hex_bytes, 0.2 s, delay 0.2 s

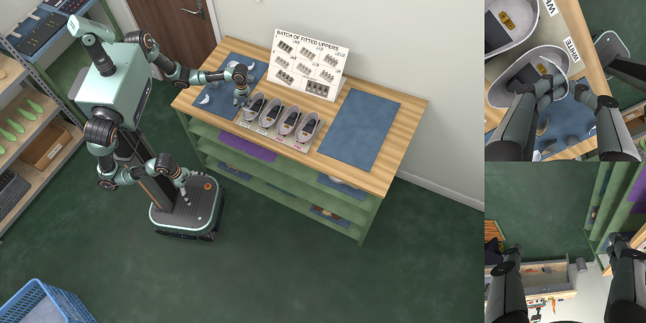R -424 1526 745, 36 93 -7, 43 -10 90, 126, tips 0 -75 146, 12 74 147, -12 74 147. L -220 1612 1259, -9 99 -9, -89 -12 -45, 1, tips 0 11 145, 12 -8 146, -12 -8 147. Base. Camera 1726, -12 86 49, 99 14 0

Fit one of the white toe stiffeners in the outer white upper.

8008008008008008000008008008008008008008008008008557FF85C8088155D0FFF800800800800800800800800800800800800
